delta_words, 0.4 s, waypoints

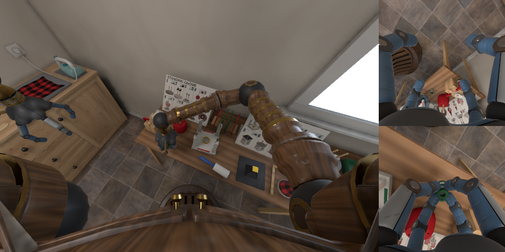R -132 773 347, -1 100 0, -77 -1 64, 17, tips 0 -16 179, 19 0 179, 0 21 180, -18 1 179. L -645 526 334, 0 100 0, -89 0 45, 130, tips 0 75 179, 74 0 179, 0 -74 179, -75 0 179. Base. Head 0 57. Camera 868, 0 84 54, 100 0 0

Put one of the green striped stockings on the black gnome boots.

R right 8 up 145 tipaway 0 close 15t500511494i484502491m500482491r514498493 L open 1t500500499i500500500m500500500r499500500 B500500500
